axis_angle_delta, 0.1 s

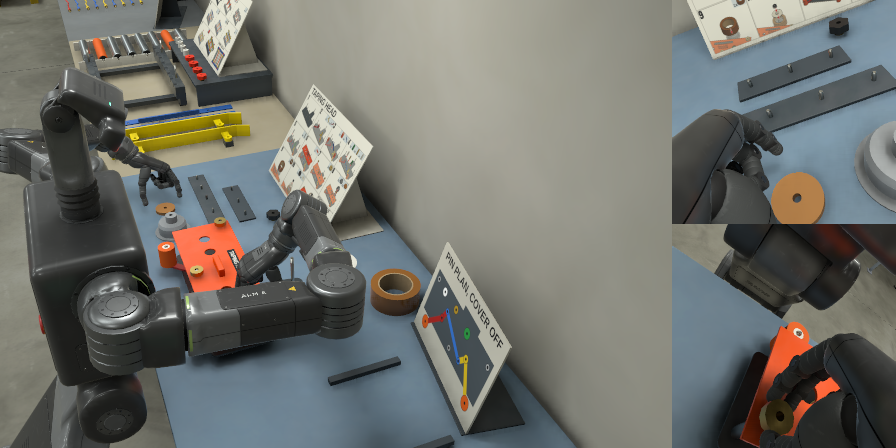R 294 40 121, 1 -1 -100, -100 9 -1, 21, tips 15 25 124, 24 61 126, 6 62 126, -10 42 56, -22 41 51. L 201 658 43, 3 -34 -94, -100 -8 0, 55, tips 15 1 124, 15 -94 125, 6 -43 75, -10 -40 66, -22 -39 60. Base. Camera 11 -1030 1063, 32 76 -56, 92 -39 1

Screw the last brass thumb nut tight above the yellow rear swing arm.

right position: 0.0 0.0 -0.6; gripper: 0.6; thumb: 0.2 1.7 -0.4; index: -0.2 -1.2 -0.4; middle: 0.0 -0.6 -0.2; ring: 0.0 0.0 0.0; little: 0.1 0.0 0.1
left position: 0.0 0.0 0.0; gripper: 5.5; thumb: 0.0 0.0 0.0; index: 0.0 0.0 0.1; middle: 0.0 0.0 0.0; ring: 0.0 0.0 0.1; little: 0.0 0.0 0.0
base: 0.0 0.0 0.0
